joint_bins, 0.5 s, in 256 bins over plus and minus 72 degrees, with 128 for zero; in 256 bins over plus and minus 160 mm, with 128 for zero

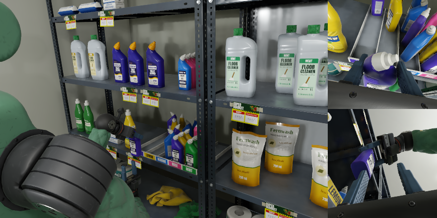R joints 33 -1 -53 52 26 105 34, 758 100 -1, 0 0 100, -97 26 0, 55. L joints 21 -5 -11 119 2 -85 -3, 814 76 140, 79 -21 -57, -26 -97 0, 55. Torso joints 693. Base. Camera -236 -583 642, 86 41 -29, 41 -91 -6

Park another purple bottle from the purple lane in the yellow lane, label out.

128 128 128 128 128 128 128 128 136 124 126 108 125 142 130 106 128 128 128 128
